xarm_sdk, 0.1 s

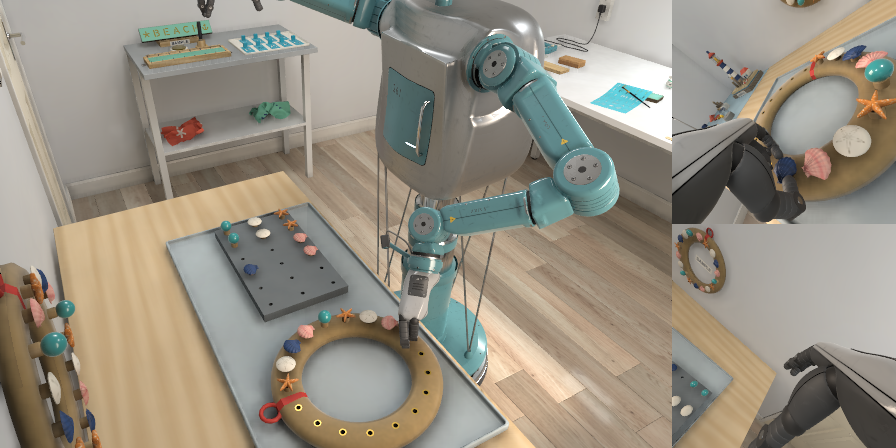R 490 -170 535, 0 0 -100, 100 0 0, 96, tips 15 -12 123, 21 106 124, 4 106 125. L 384 437 38, 1 2 -100, -64 -77 -2, 17, tips 18 -25 105, 17 -70 107, 7 -44 65. Base. Camera 838 1033 820, -37 -73 -57, -89 45 0
right.set_servo_cartesian([489.6, -170.5, 534.8, 179.9, 0.3, 90.0])
right.set_gripper_position(850)
right.move_thumb(15.0, -12.0, 123.1)
right.move_index(21.2, 105.6, 124.3)
right.move_middle(4.0, 106.3, 125.3)
left.set_servo_cartesian([384.3, 437.2, 38.4, -179.1, 0.4, -40.0])
left.set_gripper_position(148)
left.move_thumb(17.5, -25.0, 105.1)
left.move_index(17.2, -69.6, 106.6)
left.move_middle(6.6, -44.0, 65.0)
base.move(0.0, 0.0, 0.0)

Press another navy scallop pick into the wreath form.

right.set_servo_cartesian([489.6, -170.4, 534.7, 179.9, 0.3, 90.0])
left.set_servo_cartesian([384.3, 437.2, 43.1, -179.0, 0.3, -40.0])
left.set_gripper_position(187)
left.move_thumb(17.0, -22.1, 106.0)
left.move_index(16.8, -72.3, 106.5)
left.move_middle(6.6, -43.5, 67.0)
